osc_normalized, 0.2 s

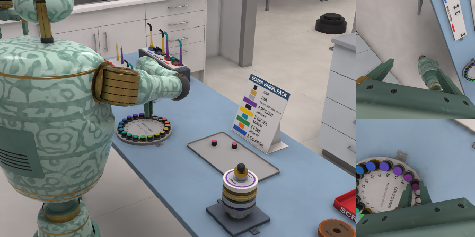R 529 -63 34, 0 1 -100, 100 4 0, 19. L 394 484 336, 0 0 -100, 23 -97 0, 110. Base. Camera -941 -879 911, 80 37 -47, 42 -91 0

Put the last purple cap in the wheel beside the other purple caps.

[0.000, 0.000, 0.000, -0.004, -0.004, 0.000, 0.42, 0.000, 0.000, 0.000, 0.000, 0.000, 0.000, -1.00, 0.000, 0.000, 0.000]
